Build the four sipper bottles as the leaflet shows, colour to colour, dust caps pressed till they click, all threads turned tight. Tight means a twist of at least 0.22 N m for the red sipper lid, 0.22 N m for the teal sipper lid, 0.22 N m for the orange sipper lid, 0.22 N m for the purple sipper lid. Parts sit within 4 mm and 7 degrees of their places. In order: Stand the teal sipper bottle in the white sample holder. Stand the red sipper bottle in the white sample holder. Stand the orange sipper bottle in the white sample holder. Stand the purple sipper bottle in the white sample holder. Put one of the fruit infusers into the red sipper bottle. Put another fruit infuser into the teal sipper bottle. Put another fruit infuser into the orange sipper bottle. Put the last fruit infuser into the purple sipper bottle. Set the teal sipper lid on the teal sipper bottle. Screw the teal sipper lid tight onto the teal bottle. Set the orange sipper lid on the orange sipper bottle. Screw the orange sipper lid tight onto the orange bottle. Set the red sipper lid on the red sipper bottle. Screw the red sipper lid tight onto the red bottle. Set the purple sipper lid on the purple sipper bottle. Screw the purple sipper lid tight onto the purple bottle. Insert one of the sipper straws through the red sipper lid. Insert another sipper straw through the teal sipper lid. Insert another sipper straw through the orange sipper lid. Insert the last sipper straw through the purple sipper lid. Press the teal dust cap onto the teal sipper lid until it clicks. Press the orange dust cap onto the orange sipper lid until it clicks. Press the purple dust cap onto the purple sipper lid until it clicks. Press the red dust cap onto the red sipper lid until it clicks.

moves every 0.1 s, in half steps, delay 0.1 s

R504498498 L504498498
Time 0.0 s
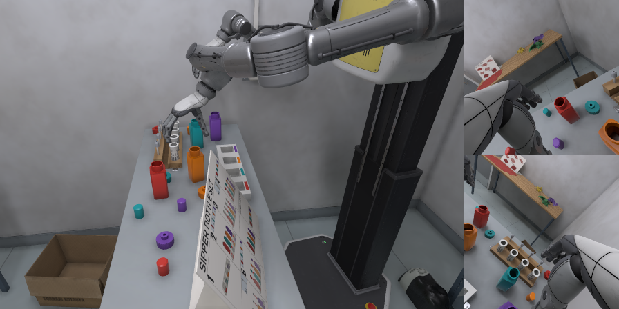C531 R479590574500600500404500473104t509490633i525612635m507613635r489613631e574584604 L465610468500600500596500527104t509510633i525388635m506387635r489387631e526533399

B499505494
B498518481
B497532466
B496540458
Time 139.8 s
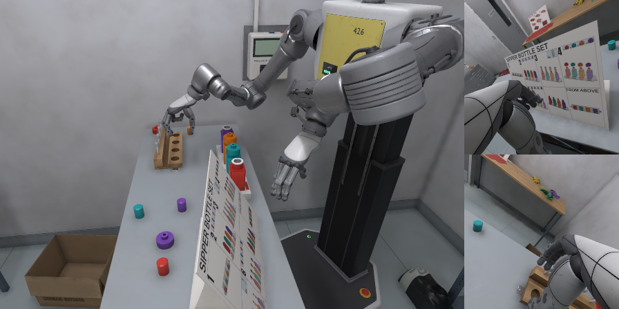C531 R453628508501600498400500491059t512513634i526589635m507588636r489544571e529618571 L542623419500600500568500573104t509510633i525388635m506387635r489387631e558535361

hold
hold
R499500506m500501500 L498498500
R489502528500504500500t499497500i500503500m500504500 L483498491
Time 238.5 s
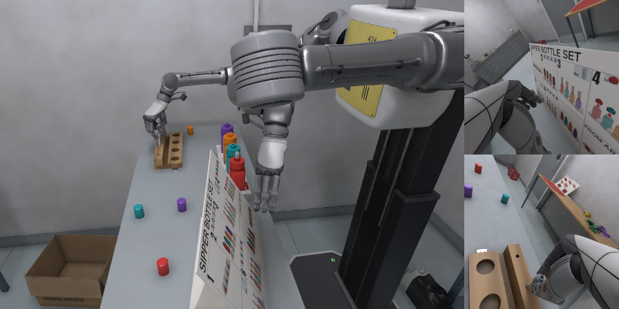C531 R422648541500600500434500425003t516537634i517564636m507547577r489543569e523584563 L522622408500600500521500598104t509510633i525388635m506387635r489387631e516531363

Rt501507498m500500497r500500497
Rm500500497r500500497
R504494497m500500497r500500497
R504478497
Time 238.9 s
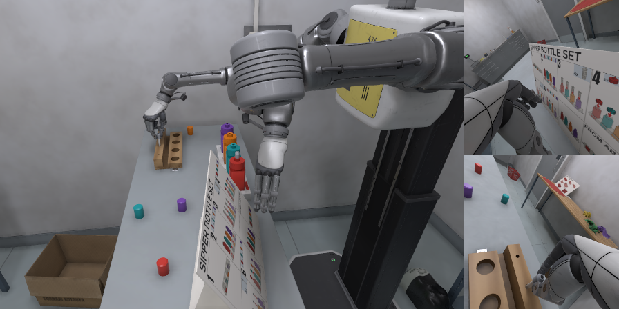C531 R422648541500600500434500425003t516537634i517564636m507547574r489543565e523584563 L522622408500600500521500598104t509510633i525388635m506387635r489387631e516531363

R504458499m500500497r500501498
R504440499
R504432497
R502438498t501507498m500501498r500501499
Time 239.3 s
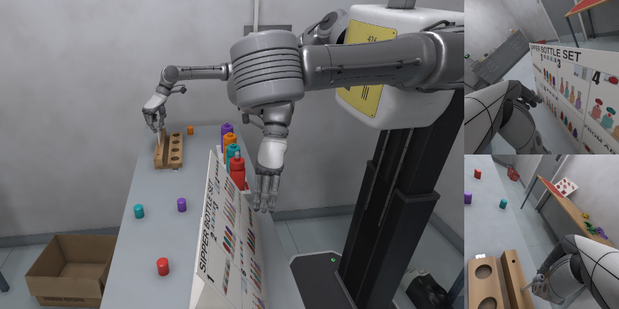C531 R422637541500600500434500425003t516537634i517564636m507547571r489544563e524581568 L522622408500600500521500598104t509510633i525388635m506387635r489387631e516531363

R502452498
R502472498
hold
hold
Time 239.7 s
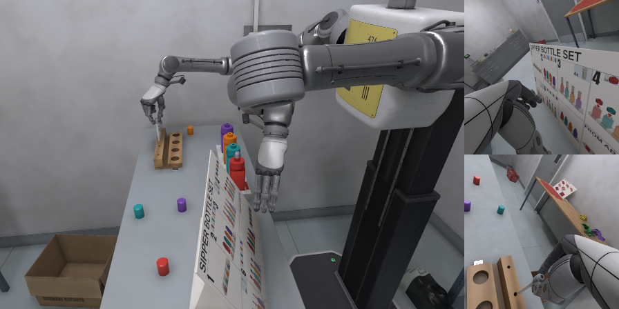C531 R422630541500600500434500425003t516537634i517564636m507548570r489545563e524578569 L522622408500600500521500598104t509510633i525388635m506387635r489387631e516531363

R528490484500496500500
R558480467500490500500
R584470453500482500500
R601464443498474500500
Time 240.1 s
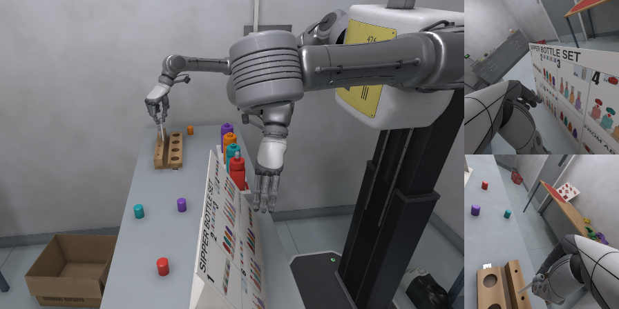C531 R432627534500600500440500420003t516537634i517564636m507548570r489545563e531580576 L522622408500600500521500598104t509510633i525388635m506387635r489387631e516531363

R606462440498468498500
R608464437497464496500
R606466438497462496500e526486528
R606464438498460498500
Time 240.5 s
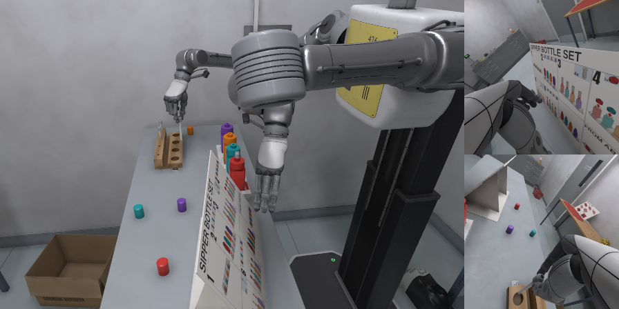C531 R455619521499600500462499408003t516537634i517564636m507548570r489545563e540579584 L522622408500600500521500598104t509510633i525388635m506387635r489387631e516531362

R608462437500460498500
R610462437497460496500
R610464437497460496500
R608464437497462496500
